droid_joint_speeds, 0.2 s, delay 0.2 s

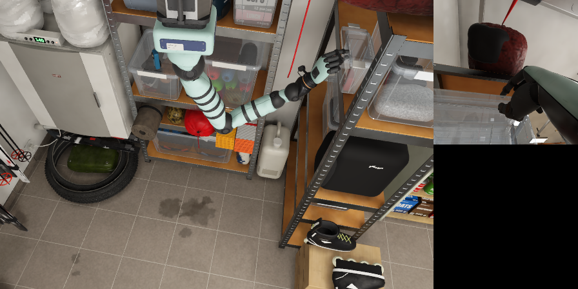R joints 77 16 111 9 19 14, 105 -564 1552, 21 -91 36, -31 28 91, 3, tips 15 34 123, 22 59 126, 5 45 63, -12 43 55, -28 40 51. Torso joints 591. Base. Camera -903 -138 2341, 58 2 -81, 7 -100 3

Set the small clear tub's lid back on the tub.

[0.00, -0.04, 0.05, 0.00, -0.01, -0.01, 0.83, -0.002, -0.033, 0.005, 0.004, 0.031, -0.001, 0.000, -0.006, 0.027, -0.001, -0.003, 0.022, -0.001, -0.008, 0.017, 0.000, 0.000, 0.000, 0.00]
